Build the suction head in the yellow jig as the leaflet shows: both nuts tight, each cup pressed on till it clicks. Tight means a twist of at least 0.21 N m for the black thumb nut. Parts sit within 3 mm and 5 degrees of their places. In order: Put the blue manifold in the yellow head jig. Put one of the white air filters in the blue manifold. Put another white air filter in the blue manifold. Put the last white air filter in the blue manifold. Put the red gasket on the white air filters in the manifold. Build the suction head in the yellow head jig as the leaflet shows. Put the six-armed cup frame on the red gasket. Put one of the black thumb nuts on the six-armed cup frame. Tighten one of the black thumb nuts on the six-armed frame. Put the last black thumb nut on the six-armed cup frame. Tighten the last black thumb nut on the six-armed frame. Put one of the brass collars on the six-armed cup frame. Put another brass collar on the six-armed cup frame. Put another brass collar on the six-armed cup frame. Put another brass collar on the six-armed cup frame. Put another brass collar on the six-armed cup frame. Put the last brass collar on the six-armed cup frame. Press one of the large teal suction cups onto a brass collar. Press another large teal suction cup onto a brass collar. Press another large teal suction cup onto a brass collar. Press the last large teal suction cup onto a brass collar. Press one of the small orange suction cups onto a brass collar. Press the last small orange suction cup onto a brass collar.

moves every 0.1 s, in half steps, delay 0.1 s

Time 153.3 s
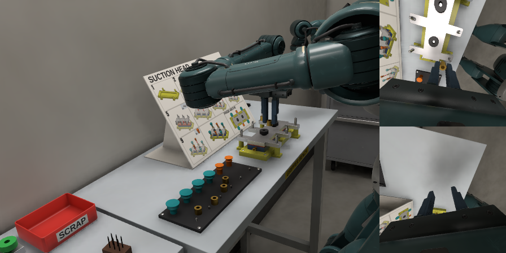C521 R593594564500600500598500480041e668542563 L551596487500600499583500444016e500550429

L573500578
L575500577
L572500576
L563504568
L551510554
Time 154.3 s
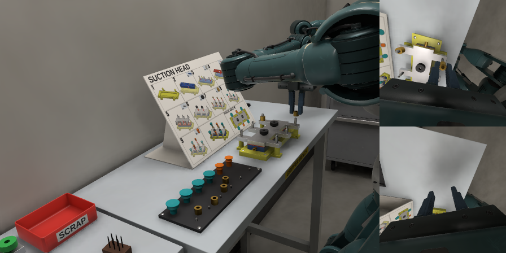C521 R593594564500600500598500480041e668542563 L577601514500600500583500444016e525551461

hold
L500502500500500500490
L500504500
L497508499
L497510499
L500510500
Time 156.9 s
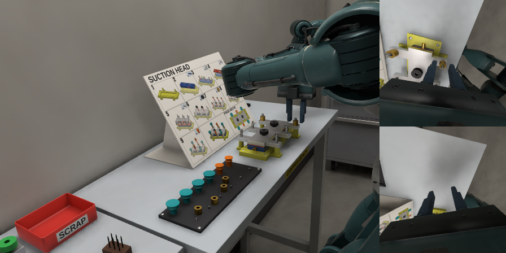C521 R593594564500600500598500480041e668542563 L577607514501600500583499444029e525555460

L472472470500506500500
L452478451500512500500
L438486435498514501500
L433492428498514501500
L433496428500516500500e438492425
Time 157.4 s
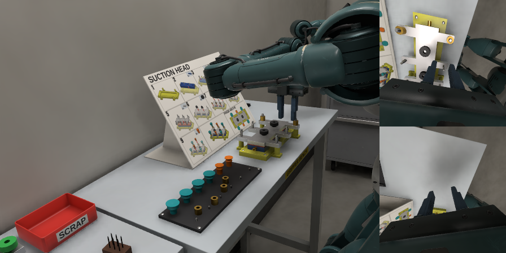C521 R593594564500600500598500480041e668542563 L565601501500600500578500437029e514552450

L431498427500516500500e443490419
L431500427498516501500e447492413
L431502427498516501500
L431502427498516501500
L433502427497516499500
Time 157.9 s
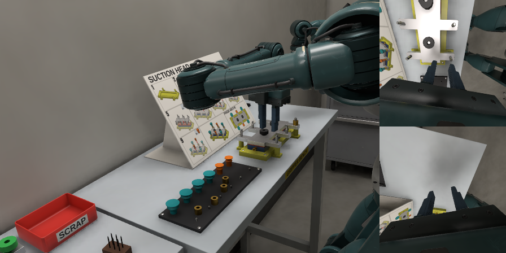C521 R593594564500600499598500480041e668542563 L548601483500600500568500427029e498550427

L433506428499516498500
L432510429500514500500
L432514429498514501500
L433520428498516501500
L434524430500516500500
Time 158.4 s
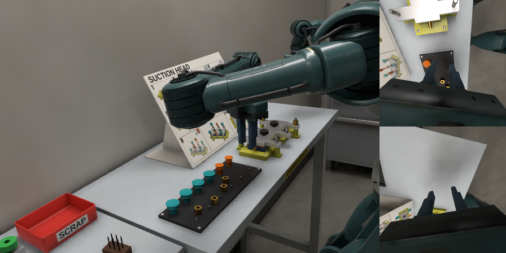C521 R593594564500600499598500480041e668542563 L527603461501600500555499417029e493549397

L437528432500514500500e516488405
L441530438498512501500
L456524456498510501500
L473516474500506500500
L487508488
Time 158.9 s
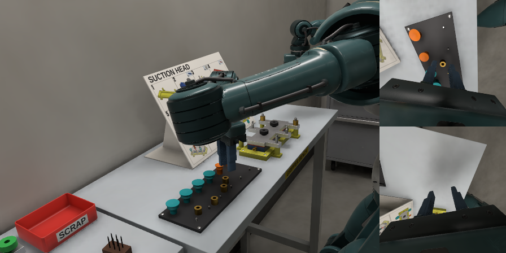C521 R593594564500600500598500480041e668542563 L513611445501600500545499411029e497547373

hold
hold
hold
L500514500
L502530499
L502534499
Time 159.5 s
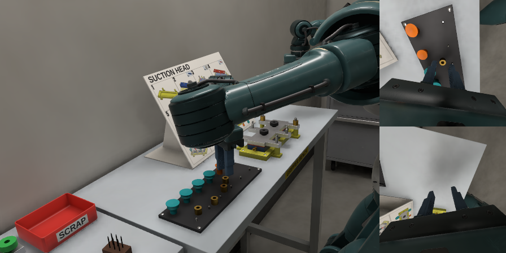C521 R593594564500600500598500480041e668542563 L512613444501600500545499411029e498547371

L500528500
L498518501
hold
L500500500
L500500500501502502482
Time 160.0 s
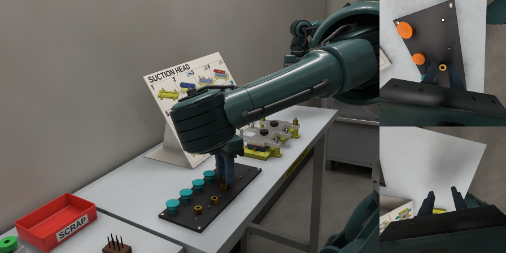C521 R593594564500600500598500480041e668542563 L512619444501600500545499411029e498550372

L500500500
L500500500500500500500
hold
hold
hold
L500482500
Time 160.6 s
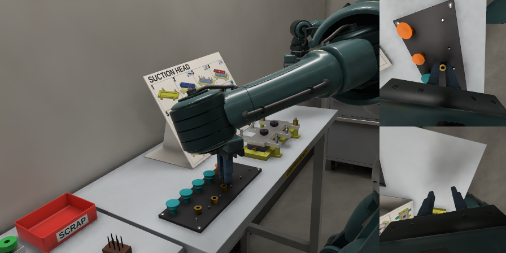C521 R593594564500600500598500480041e668542563 L512619444500600500544500410015e498550372

L502460499
L502432499
L504412505
L511420526
L522442549e478478563
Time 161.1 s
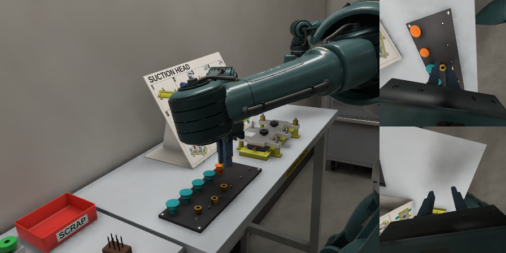C521 R593594564500600500598500480041e668542563 L512605445500600500544500410015e498545371

L532470576
L540490592
L543500601
L543500601
L543500599
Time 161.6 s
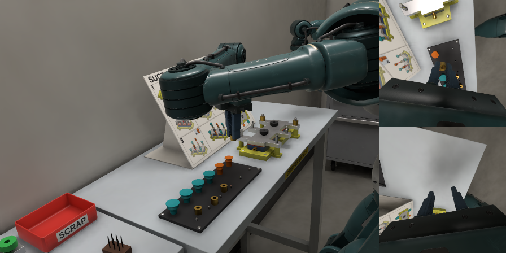C521 R593594564500600500598500480041e668542563 L521597466500600499544499410015e492544397

L543500599
L543500599e527498609
L543500601e534494605
L543500601
L539502596
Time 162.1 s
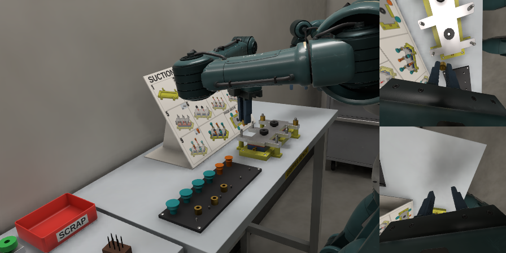C521 R593594564500600500598500480041e668542563 L533597494500600499544499410015e498544428

L536504587
L530510572
L518522543
L504530516
L497522503
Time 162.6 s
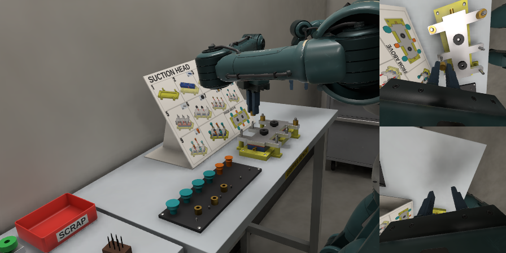C521 R593594564500600500598500480041e668542563 L542599514500600499544499410015e509545447

hold
hold
hold
L499500498498498501490
L499504498
